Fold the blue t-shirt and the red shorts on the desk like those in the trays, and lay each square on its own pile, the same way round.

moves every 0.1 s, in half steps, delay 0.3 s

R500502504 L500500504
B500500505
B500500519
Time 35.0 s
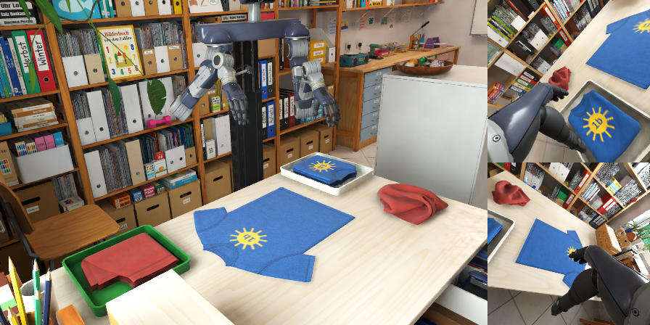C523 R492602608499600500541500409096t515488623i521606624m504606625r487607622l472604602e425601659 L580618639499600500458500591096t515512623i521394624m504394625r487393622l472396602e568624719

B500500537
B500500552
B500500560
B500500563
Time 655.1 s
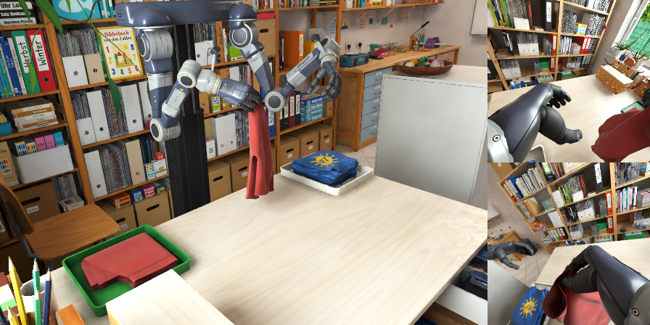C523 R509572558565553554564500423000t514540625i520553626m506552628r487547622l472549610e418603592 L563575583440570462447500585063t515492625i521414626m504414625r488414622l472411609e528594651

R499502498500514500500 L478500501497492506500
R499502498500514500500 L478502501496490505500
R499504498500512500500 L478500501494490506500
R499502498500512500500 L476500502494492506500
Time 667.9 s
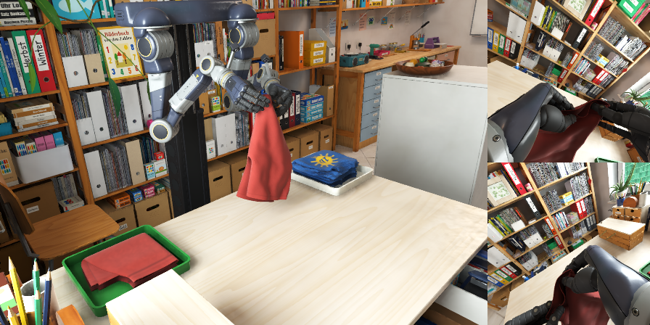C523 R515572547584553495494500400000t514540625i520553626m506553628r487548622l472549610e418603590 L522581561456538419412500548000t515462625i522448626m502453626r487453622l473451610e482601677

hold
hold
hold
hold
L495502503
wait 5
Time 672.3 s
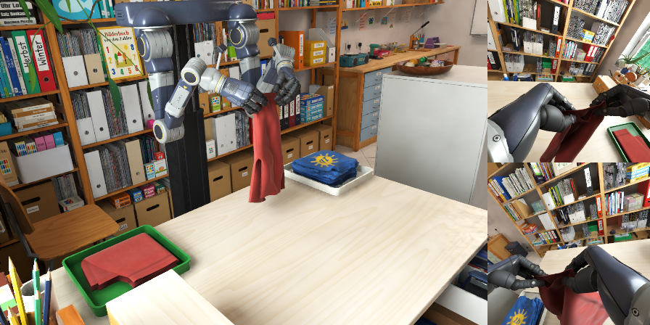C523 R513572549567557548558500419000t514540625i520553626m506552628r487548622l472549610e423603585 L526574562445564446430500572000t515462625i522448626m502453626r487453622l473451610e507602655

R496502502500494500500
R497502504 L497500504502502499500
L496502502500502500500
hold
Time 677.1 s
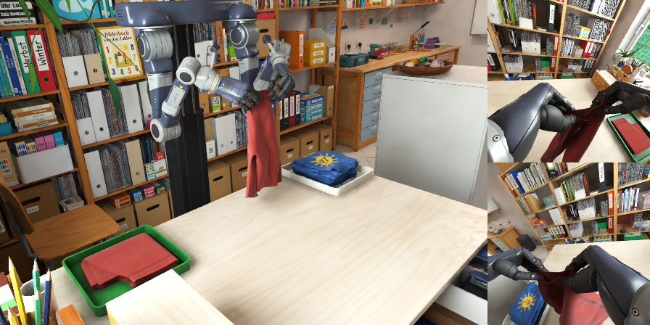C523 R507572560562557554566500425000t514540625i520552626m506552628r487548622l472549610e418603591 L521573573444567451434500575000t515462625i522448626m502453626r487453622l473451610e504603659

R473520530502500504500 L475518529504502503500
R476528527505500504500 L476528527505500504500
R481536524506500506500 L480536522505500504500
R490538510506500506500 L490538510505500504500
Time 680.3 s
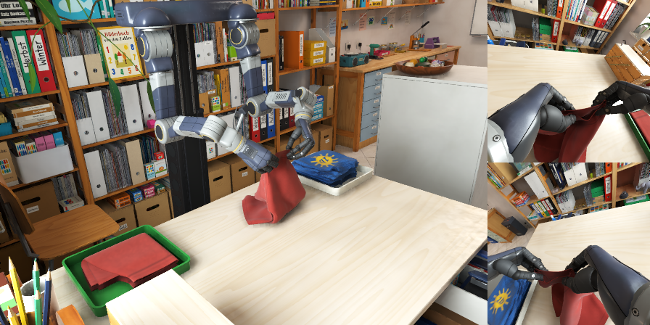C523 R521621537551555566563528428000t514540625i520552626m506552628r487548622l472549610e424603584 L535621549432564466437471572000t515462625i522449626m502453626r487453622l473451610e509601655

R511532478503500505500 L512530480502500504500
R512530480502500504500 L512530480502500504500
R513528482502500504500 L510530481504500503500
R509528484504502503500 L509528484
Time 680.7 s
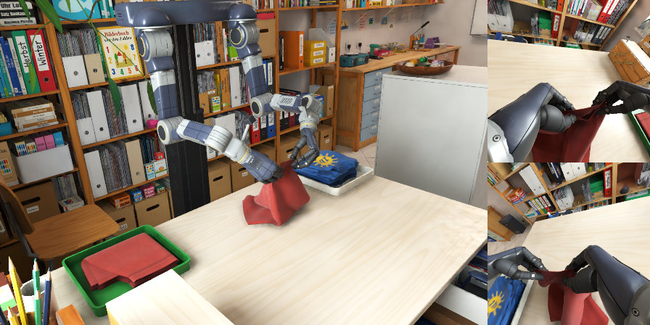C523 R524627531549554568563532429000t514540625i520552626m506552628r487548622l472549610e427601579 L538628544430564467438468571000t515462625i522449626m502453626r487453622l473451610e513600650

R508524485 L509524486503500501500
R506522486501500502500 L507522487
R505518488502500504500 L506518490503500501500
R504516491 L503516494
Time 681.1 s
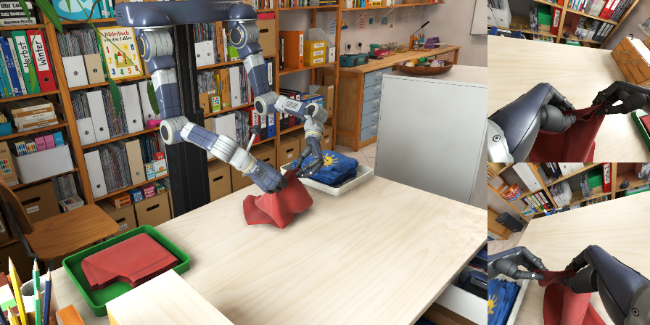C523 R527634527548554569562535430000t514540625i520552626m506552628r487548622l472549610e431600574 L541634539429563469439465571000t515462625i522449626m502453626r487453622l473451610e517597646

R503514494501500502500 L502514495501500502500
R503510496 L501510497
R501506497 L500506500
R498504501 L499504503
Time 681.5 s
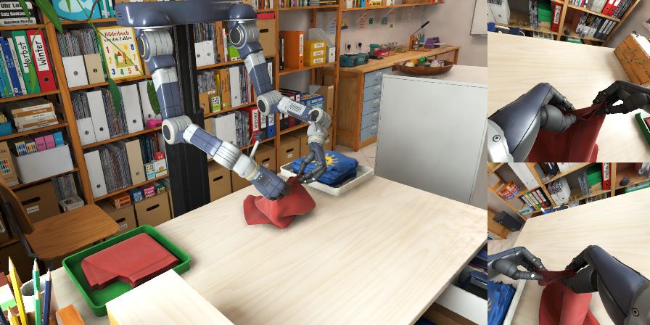C523 R529638524548554570561537430000t514540625i520552626m506552628r487548622l472549610e434598570 L543638536428562470439463570000t515462625i522449626m502453626r487453622l473451610e520595642

L497500504
hold
hold
hold
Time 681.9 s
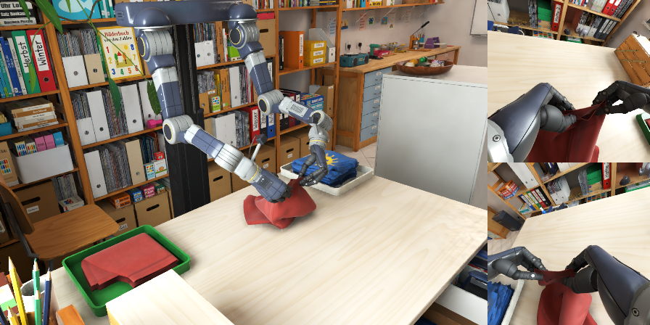C523 R529639522547554570561537430000t514540625i520552626m506552628r487548622l472549610e435598569 L544639535428562470439463570000t515462625i522449626m502453626r487453622l473451610e521595641

R497500504503500501500
hold
R497498504500500500500 L498500505
hold
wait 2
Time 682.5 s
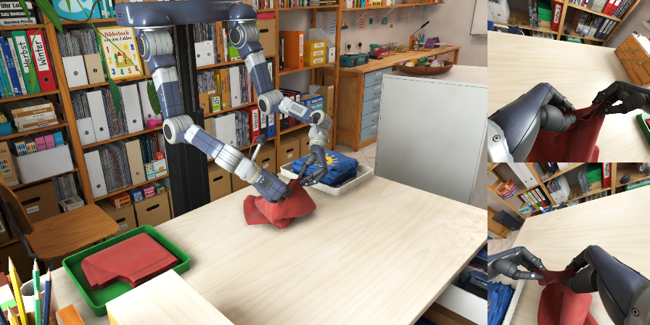C523 R529639523547553570561538431000t514540625i520552626m506552628r487548622l472549610e435597568 L544639535428562470439463570000t515462625i522449626m502453626r487453622l473451610e521595641

B503500500
L497500504 B511498500
B522496500
B533495500
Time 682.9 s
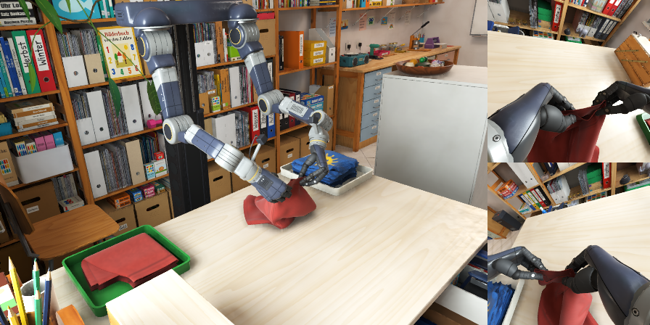C523 R529639523547553570561538430000t514540625i520552626m506552628r487548622l472549610e435597569 L544639535428562470439463570000t515462625i522449626m502453626r487453622l473451610e521595641

B540494500
B542494500
B540494500
L492496511500500500500 B535495500
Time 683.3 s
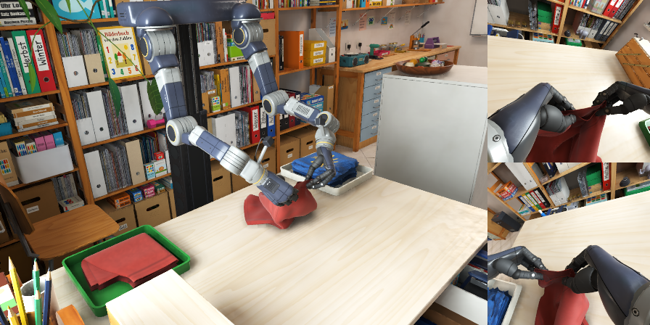C523 R535639514547553570561537430000t514540625i520552626m506553628r487548622l472549610e440597561 L550639527428562470439463570000t515462625i522449626m502453626r487453622l473451610e526594633

B526496500
B513498500
hold
R514508492
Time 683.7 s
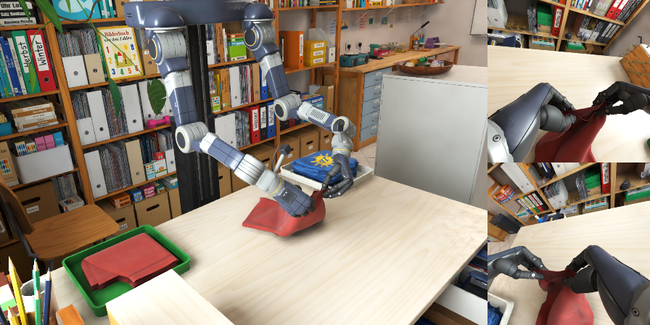C523 R545639499547553570561537431000t514540625i520552626m506553628r487547622l472549610e450597547 L559640512428562470439463570000t515462625i522449626m502453626r487453622l473451610e536594619

hold
L500502496
R496498502 L496498502
hold
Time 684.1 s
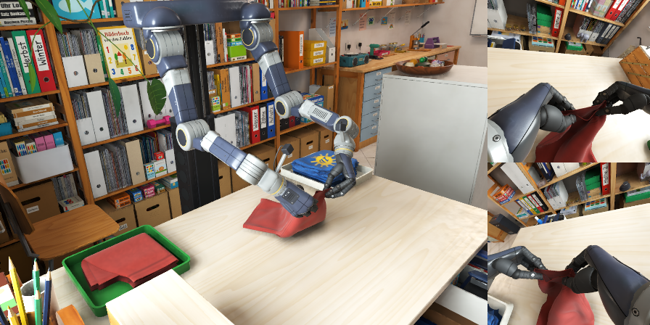C523 R546639498547553570561538430000t514540625i520552626m506552628r487547622l472549610e455596541 L561639511427562470439463570000t515462625i522449626m502453626r487453622l473451610e541592613

L500500504500498500500
hold
L500500504500500500500
hold
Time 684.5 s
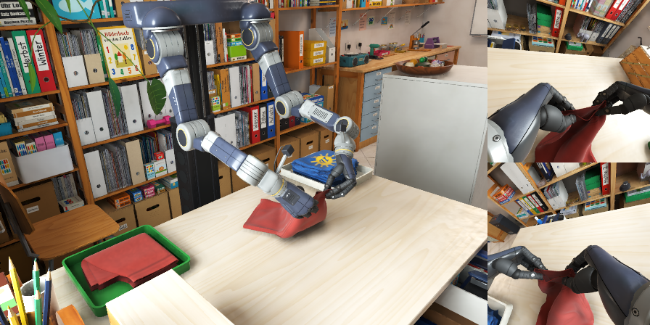C523 R546639498547553570561537430000t514540625i520552626m506552628r487547622l472549610e455595540 L561639511428562470439463570000t515462625i522449626m502453626r487453622l473451610e541592612

L499498503
L499498503
R499498503
R499496503 L500498504
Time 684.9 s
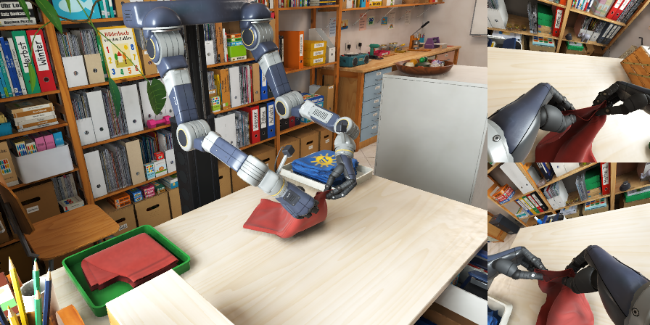C523 R546639498547553570561538430000t514540625i520552626m506552628r487547622l472549610e455595540 L561640511428562470439462569000t515462625i522449626m502453626r487453622l473451610e541592612

Re503508494 Le504506495
Re503516494 L499496503e504516495
Re503520494 Le504520495
Re503522494 Le505522497
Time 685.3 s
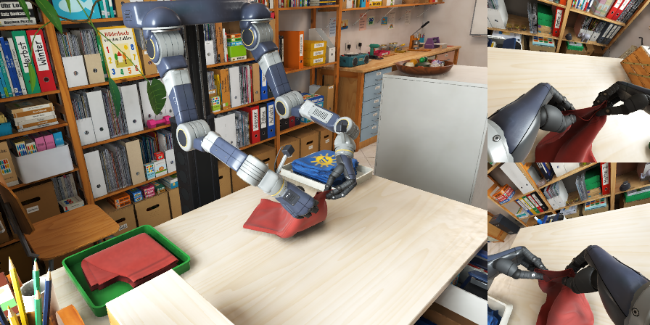C523 R546639498547553570561538431000t514540625i520552626m506552628r487547622l472549610e455595540 L561640510428562470439463569000t515462625i522449626m502453626r487453622l473451610e541592612

Re503528494 Le507526496
Re503532494 Le507530496
Re505534493 Le506532494
Re507534492 Le508534494
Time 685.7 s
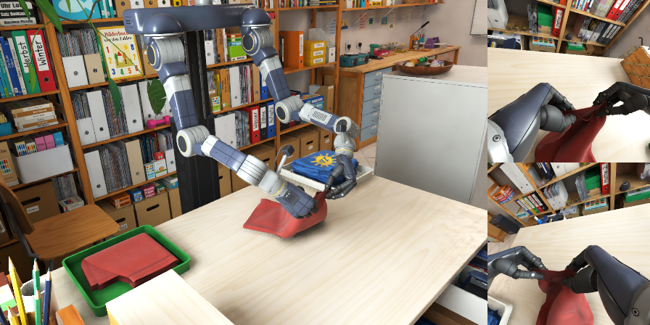C523 R546639498547553570561538430000t514540625i520552626m506552628r487547622l472549610e455600541 L561640510428562470439463569000t515462625i522449626m502453626r487453622l473451610e541597613

Re506536490 Le508534494
Re506536490 Le510534493
Re508536489 Le510534493
Re507534487 Le509534491
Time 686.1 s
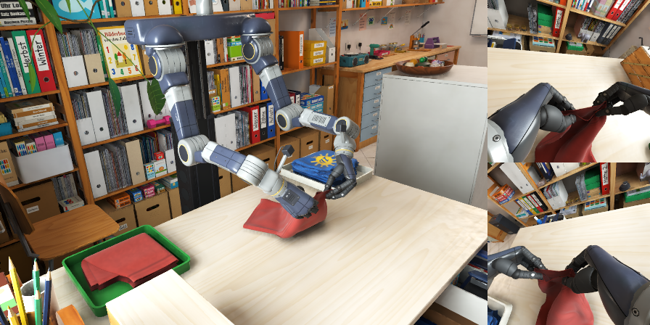C523 R546639498547553570561538430000t514540625i520552626m506552628r487547622l472549610e455609540 L561639510428562470438463569000t515462625i522449626m502453626r487453622l473451610e542605613

Re507534487 Le510532490
Re509532486 Le510530490
Re510530488 Le510528490
Re510526488 Le509524491
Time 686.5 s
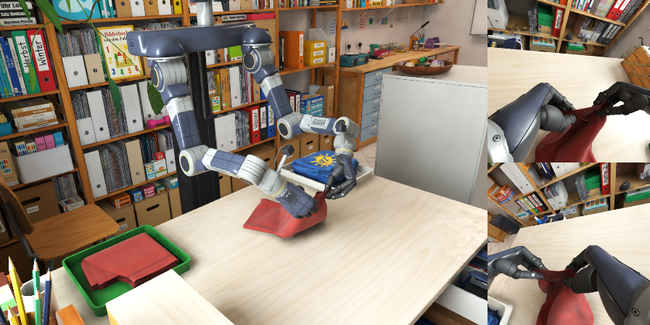C523 R546639498547553570561538430000t514540625i520552626m506552628r487547622l472549610e455617539 L561639510428562470438463569000t515462625i522449626m502453626r487453622l473451610e543613612

Re508520489 L500500504e509520491
R499500503e506516490 Le507514492
Re506512490 Le507510492
L499500503
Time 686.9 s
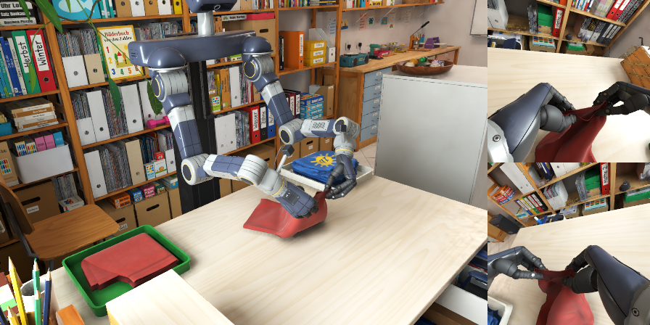C523 R546639498547553570561538430000t514540625i520552626m506552628r487547622l472549610e456625538 L561639510428562470439463569000t515462625i522449626m502453626r487453622l473451610e544620611

hold
hold
hold
hold
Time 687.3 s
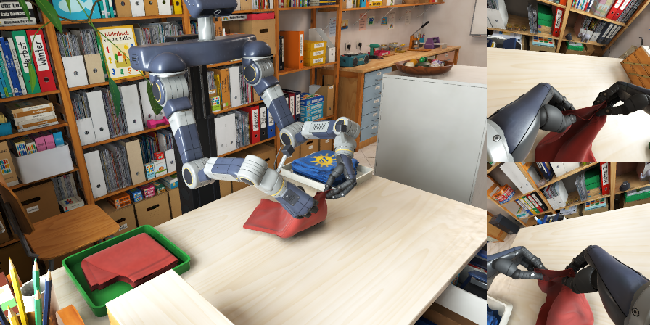C523 R546639498547553570561538430000t514540625i520552626m506552628r487547622l472549610e457628537 L561639511428562470439462569000t515462625i522449626m502453626r487453622l473451610e545623611

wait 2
R503502501 L503502501
R505508497 L505506497
R508512494 L506512494
R510516493 L507516492
R510520490497500499500 L510518488497500499500
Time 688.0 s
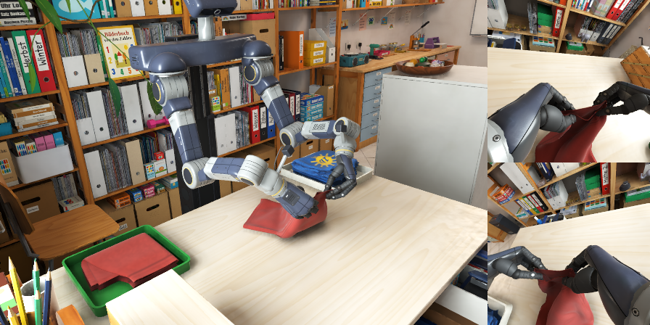C523 R546639498547553570561538431000t514540625i520552626m506552628r487547622l472549610e457628537 L561640510428562470439462569000t515462625i522449626m502453626r487453622l473451610e545623611

R512520489 L511520487
R514522488499500498500 L511522487499498498500
R513524486499500498500 L512522489499498498500
R510524488 L512522489497500499500
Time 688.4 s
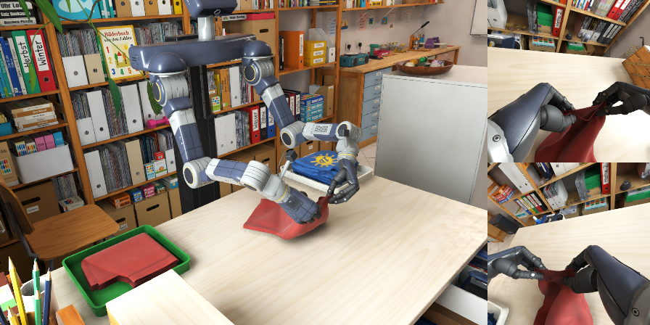C523 R548643495547553570561537430000t514540625i520552626m506552628r487547622l472549610e458627536 L563643508428562469439463570000t515462625i522449626m502453626r487453622l473451610e546622609

R510522490497502499500 L510522488497500499500
R510524490 L510524488499500498500
R510524490497500499500 L509524491499500498500
R510524490496500497500 L509524491496500497500
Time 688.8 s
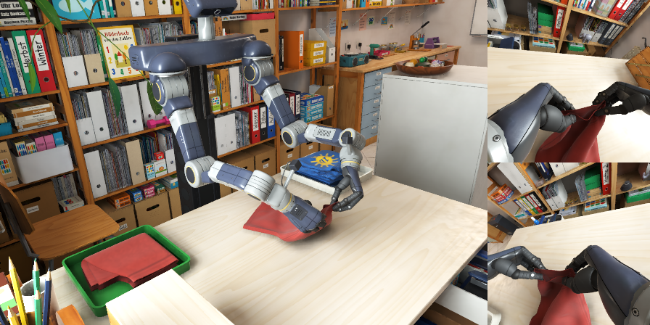C523 R551648492547553570562536430000t514540625i520552626m506552628r487547622l472549610e460625534 L566648504428562469438464570000t515462625i522449626m502453626r487453622l473451610e547621607

R510524490 L510524490
R509526491 L510524490
R509526491497500499500 L509524491499498498500
R509524491496500497500 L507526492498500496500
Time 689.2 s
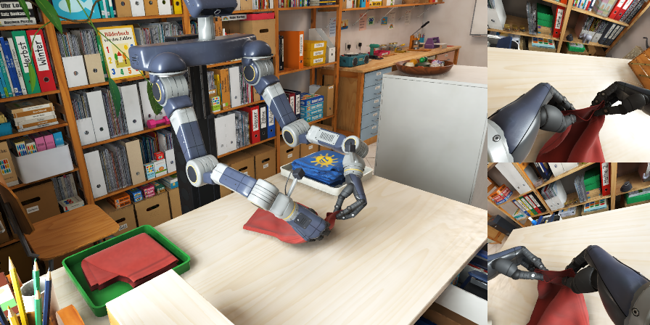C523 R554654489548554569562534430000t514540625i520552626m506552628r487547622l472549610e461624532 L568654501429563468438466571000t515462625i522449626m502453626r487453622l473451610e547619605

R507524492 L508526494496500497500
R507526492497502499500 L508526494
R508526494496500497500 L507526492496500497500
R506524494 L505524493
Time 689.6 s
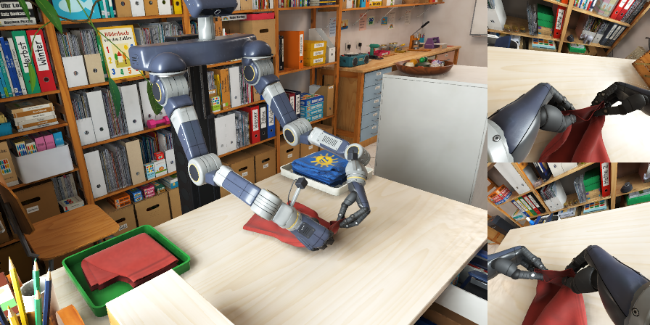C523 R556660486549554568563532429000t514540625i520552626m506552628r487547622l472549610e463621530 L570660499430563467438467571000t515462625i522449626m502453626r487453622l473451610e548617602

R506520494 L504520495
R503514496499502498500 L504514498499498498500
R502508499 L502508499e505492488
R499504503 L499504503
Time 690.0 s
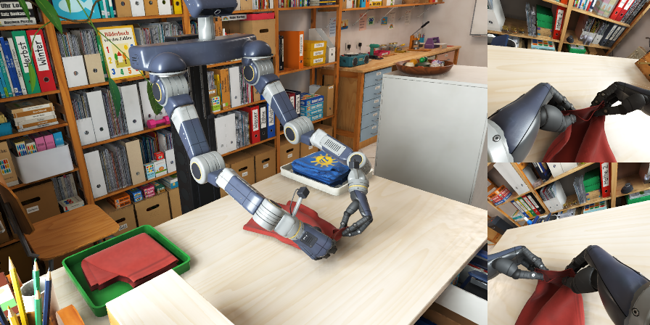C523 R557665484550555567563530429000t514540625i520552626m506552628r487547622l472549610e466619528 L572665496430563466437470572000t515462625i522449626m502453626r487453622l473451610e548613598

R499498503498500501500
L498496505
hold
hold
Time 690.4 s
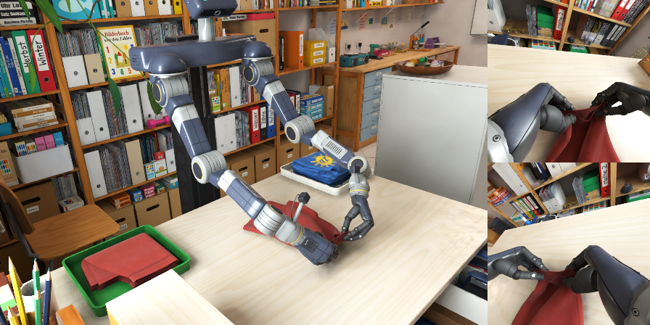C523 R558669483551554567563530428000t514540625i520552626m506552628r487547622l472549610e467618527 L573669495431564466437470571000t515462625i522449626m502453626r487453622l473451610e549613597

hold
hold
L498496505
R500494504 L498494508
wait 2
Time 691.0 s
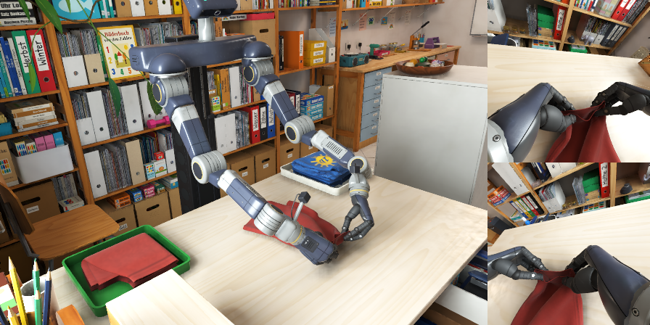C523 R558668483550555567563529428000t514540625i520552626m506552628r487547622l472549610e467618527 L573668495431564465436470571000t515462625i522449626m502453626r487453622l473451610e549613597

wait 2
Lt503474488i497514493m502504496r500496500l499496500
Lt501495496i499497499m501491499r498485501l497485501
L500496504t501513500i501484499m501483500r499479501l499479501
Lt502518501i502484500m501484500r500485500l500482500
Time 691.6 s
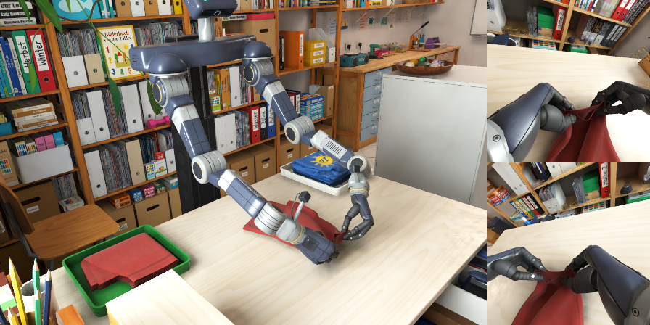C523 R559668483550555567563529428000t514540625i520552626m506552628r487547622l472549610e467618527 L572668495431564465436470571000t515462625i522448626m502453626r487453622l473451610e549613597

Lt501518502i501484500m501487500r502493499l502491499
Lt500508501i500493500m501491500r501494499l501495499
Lt500502500i500498500l501497499
Lm500498500
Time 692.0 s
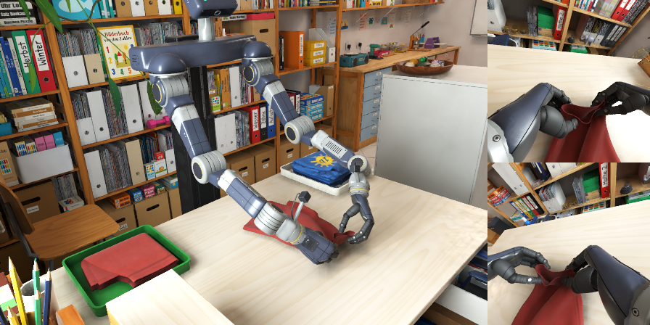C523 R559668483550555567563529428000t514540625i520552626m506552628r487547622l472549610e467618527 L573668495431564465436470571025t515474624i521432626m503435625r487433622l471430610e549613597

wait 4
L501496506
L501494506
L501494506
L502496508
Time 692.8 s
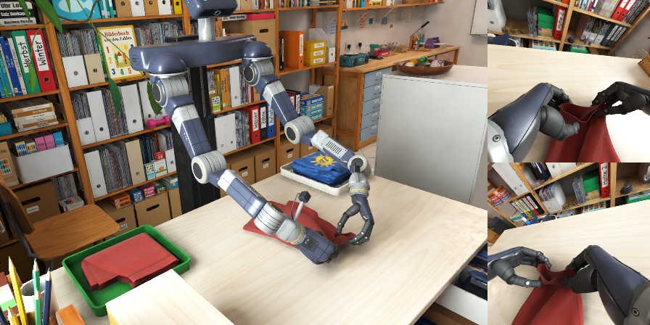C523 R559668483550555567563529428000t514540625i520552626m506552628r487547622l472549610e467618527 L573668495431564465436470571034t515478625i521428626m504429625r487428622l473426609e549613597

L502494508
L504492507
L506490511
L508486514499500498500
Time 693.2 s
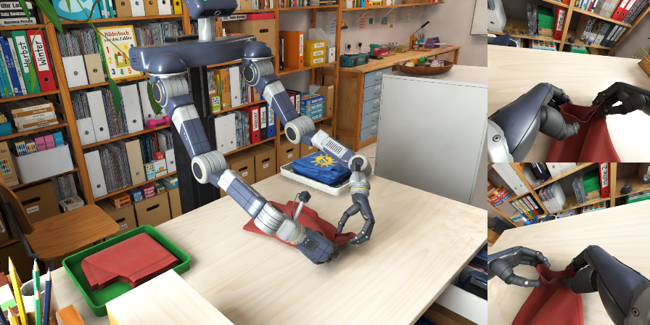C523 R559668483550555567563529428000t514540625i520552626m506552628r487547622l472549610e467618527 L573668496431564465437470571034t515478625i521428626m504429625r487428622l473426609e549613598

L508482519500500496500
L510478522500502496500
L511476526502502495500
L513472525502502495500
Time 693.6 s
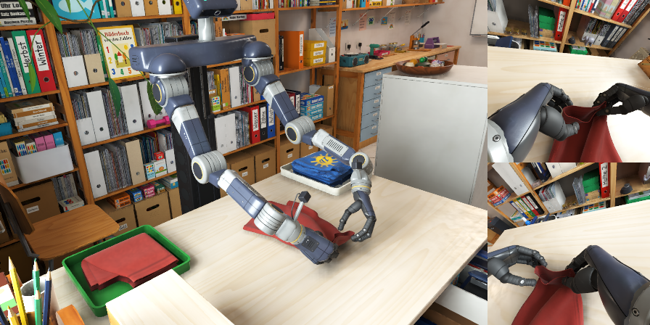C523 R559668483550555567563529428000t514540625i520552626m506552628r487547622l472549610e467618527 L575666497432564465436471571034t515478625i521428626m504429625r487428622l473426609e549614599

L511474526502502495500
L509476525501502493500
L504478525501502493500
L498482526502504492500
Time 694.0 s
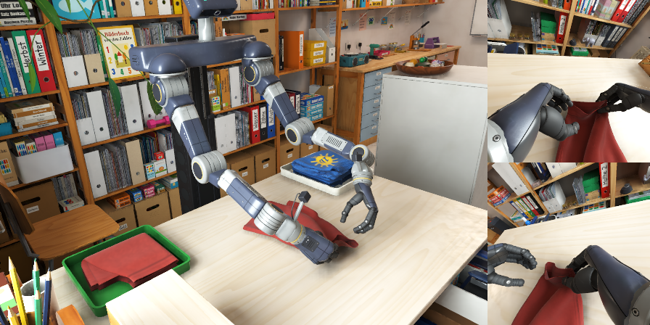C523 R559668483550555567563529428000t514540625i520553626m506552628r487547622l472549610e467618527 L578661502434567467436473572034t515478625i521428626m504429625r487428622l473426609e550617603

L493482529503508489500
L490482532503512489500
L486482537502512487500
L482482539504514486500
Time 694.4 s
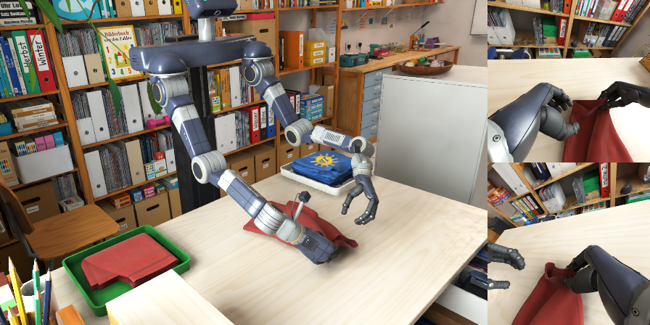C523 R559668483550555567563529428000t514540625i520552626m506552628r487547622l472549610e467618527 L579657507438572469435476572034t515478625i521428626m504429625r487428622l473426609e550620608

L477482542503518485500
L476482545502518483500
L473486546502520483500
L471486547500522484500
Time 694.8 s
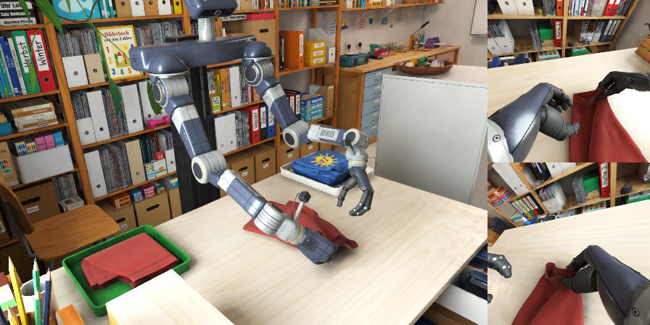C523 R559668483550555567563529428000t514540625i520552626m506552628r487547622l472549610e467618527 L576653514443578476440480577034t515478625i521428626m504429625r487428622l473426609e548623613

L469486548500522484500
L469488548500522484500
L468490547500524484500
L466492546500524484500
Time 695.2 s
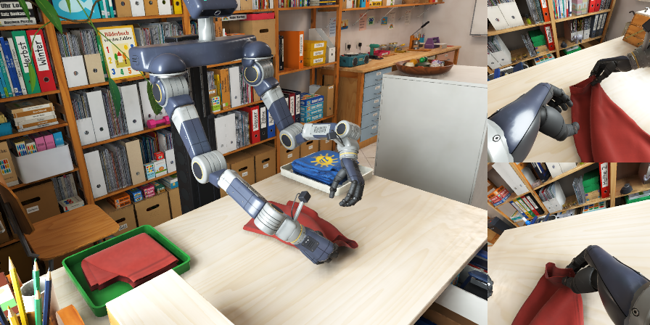C523 R559668483550555567563529428000t514540625i520552626m506552628r487547622l472549610e467618527 L572650523450585484448485584034t515478625i521428626m504429625r487428622l473426609e545627619

L466494543500524487500
L467496540501524488500
L464498539501524488500
L464500538501522488500
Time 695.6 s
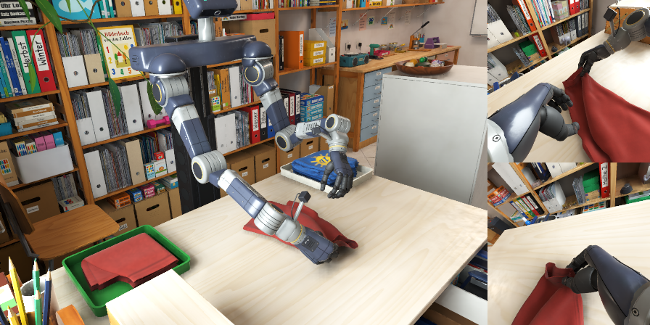C523 R559668483550555567563529428000t514540625i520552626m506552628r487547622l472549610e467618527 L564648534460591493464492593034t515478625i521428626m504429625r487428622l473426609e541631625

L463502536498522488500
L459506538498524488500
L456508537498526488500
L454510536499526489500
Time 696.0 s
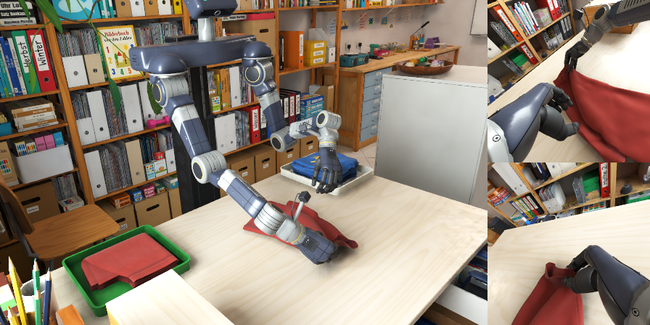C523 R559668483550555567563529428000t514540625i520552626m506552628r487547622l472549610e467618527 L557648542468595499480494598034t515478625i521428626m504429625r487428622l473426609e536634629

L451512535499524489500
L451514535498524488500
L451514535496526488500
L453516534497526490500
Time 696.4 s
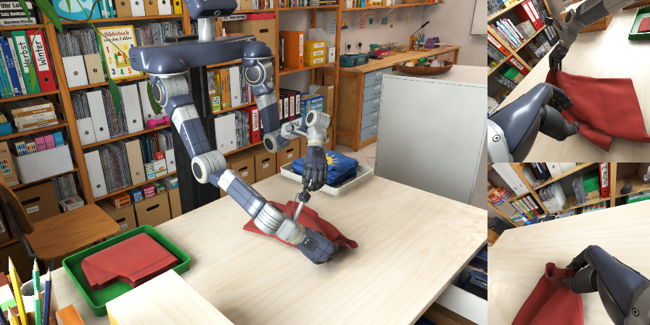C523 R559668483550555567563529428000t514540625i520552626m506552628r487547622l472549610e467618527 L547650550478597503498497600034t515478625i521428626m504429625r487428622l473426609e528636634

L453518532497524490500
L454518529495522491500
L458520527496522493500
L459520524496520493500
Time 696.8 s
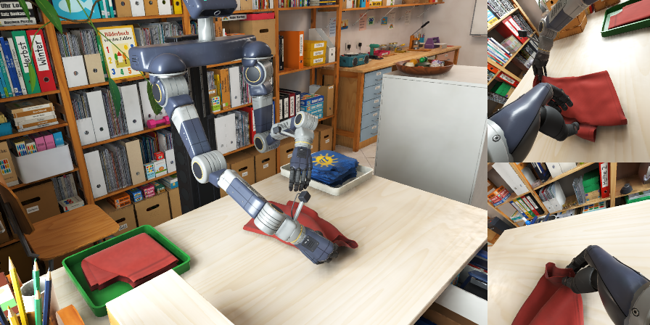C523 R558668483550555567563529428000t514540625i520552626m506552628r487547622l472549610e467618527 L537653557487599504516498599034t515478625i521428626m504429625r487428622l473426609e517638640

L464520522496518493500
L467520520497518495500
L472522515498516496500
L475524513498512496500
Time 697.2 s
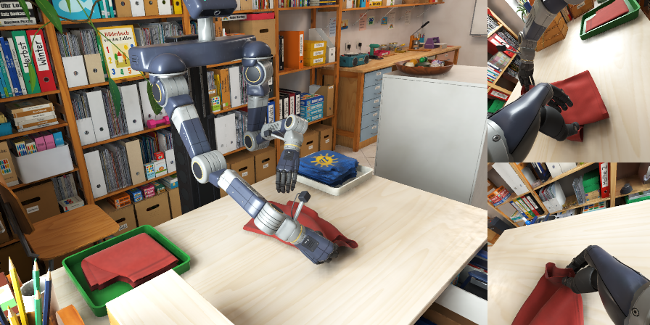C523 R559668483550555567563529428000t514540625i520552626m506552628r487547622l472549610e467618527 L528657562494600502532500595034t515478625i521428626m504429625r487428622l473426609e506638645

L477528512498512496500
L478530510498512496500
L480532509499510498500e481494503
L482532505499508498500
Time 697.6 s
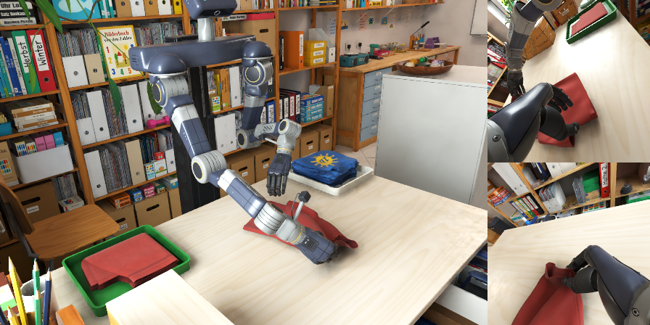C523 R559668483550555567563529428000t514540625i520552626m506552628r487547622l472549610e467618527 L522662565498600501543500590034t515478625i521428626m504429625r487428622l473426609e499637648

L490522503
L495510503500502500500
hold
hold
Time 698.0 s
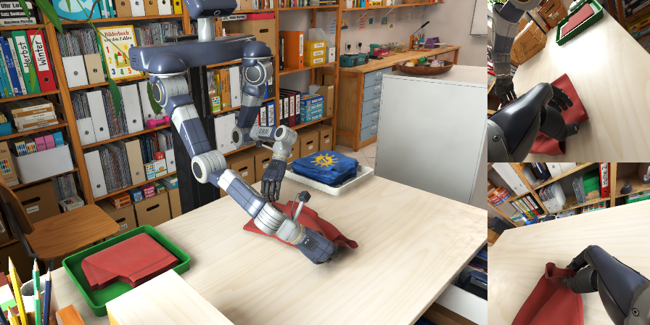C523 R558668483550555567563529428000t514540625i520552626m506552628r487547622l472549610e467618527 L518669566500600500550500587034t515478625i521428626m504429625r487428622l473426609e494635650

hold
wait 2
L503500501
hold
hold
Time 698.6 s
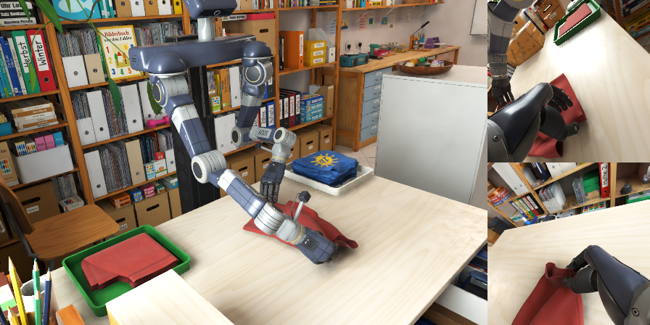C523 R559668483550555567563529428000t514540625i520552626m506552628r487547622l472549610e467618527 L517670566500600500551500586034t515478625i521428626m504429625r487428622l473426609e493635651

hold
L499508503
L499518503
L499522503
